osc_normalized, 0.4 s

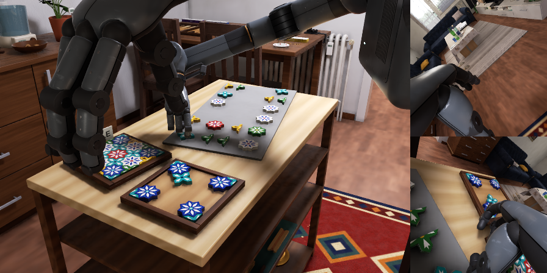R 544 -217 832, 0 1 -100, -27 96 1, 26, tips 17 17 108, 27 75 109, 6 44 74, -13 40 67. L 429 443 1162, 0 1 -100, -49 -87 0, 96, tips 17 13 122, 29 -106 123, 6 -107 125, -18 -107 121. Base. Camera 315 716 1285, 16 -89 -44, -99 -17 -1

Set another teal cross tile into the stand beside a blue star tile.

[0.055, -0.318, -0.115, 0.005, -0.006, 0.067, 0.46, 0.000, 0.000, 0.000, 0.000, 0.000, 0.000, 0.000, 0.000, 0.000, 0.000, 0.000, 0.000, 0.000, 0.000, 0.000, 0.000, 0.000, 0.000, -1.00, 0.000, 0.000, 0.000, 0.000, 0.000, 0.000, 0.000, 0.000, 0.000, 0.000, 0.000, 0.000, 0.000, 0.000, 0.000]
